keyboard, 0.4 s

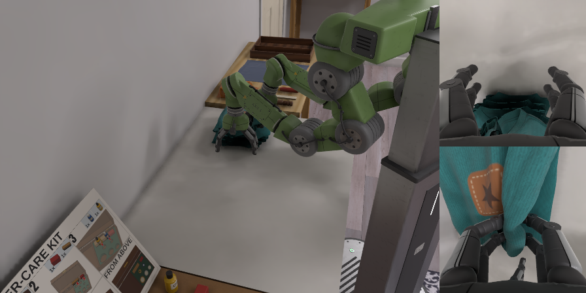R 97 836 1356, -32 94 6, 93 33 -18, 6, tips 19 -11 144, 18 10 143, -18 7 143, -18 -11 144. L 18 860 1228, 0 100 0, -98 0 19, 121, tips 18 69 147, 18 -68 147, -18 -68 147, -18 68 147. Base. Camera 916, -3 57 82, 100 5 0

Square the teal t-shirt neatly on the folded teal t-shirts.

R> a3 i1 j4 x6 ring 0 1 -1 L> x1
